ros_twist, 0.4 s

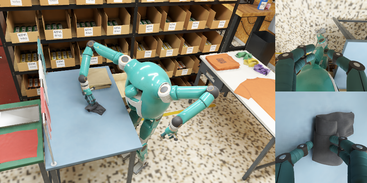R 338 -296 837, -5 40 -91, -10 91 41, 36, tips 0 -27 145, 12 26 146, -12 26 147. L 162 415 961, -11 -23 -97, 91 -41 0, 27, tips 0 23 146, 12 -21 147, -12 -21 147. Base. Camera 1125 980 2279, -55 -52 -65, -74 66 10

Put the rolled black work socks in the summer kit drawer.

right_twist: {linear: {x: 0.000, y: 0.005, z: -0.017}, angular: {x: 0.00, y: 0.00, z: 0.00}}
right_gripper: {position: 0.036}
right_thumb: {thumb_x: 0.000, thumb_y: 0.000, thumb_z: 0.000}
right_index: {index_x: 0.000, index_y: 0.000, index_z: 0.003}
right_middle: {middle_x: 0.000, middle_y: 0.000, middle_z: 0.000}
left_twist: {linear: {x: 0.000, y: 0.000, z: 0.000}, angular: {x: 0.00, y: 0.00, z: 0.00}}
left_gripper: {position: 0.027}
left_thumb: {thumb_x: 0.000, thumb_y: 0.000, thumb_z: 0.000}
left_index: {index_x: 0.000, index_y: 0.000, index_z: 0.000}
left_middle: {middle_x: 0.000, middle_y: 0.000, middle_z: 0.000}
cmd_vel: {linear: {x: 0.000, y: 0.000}, angular: {z: 0.000}}
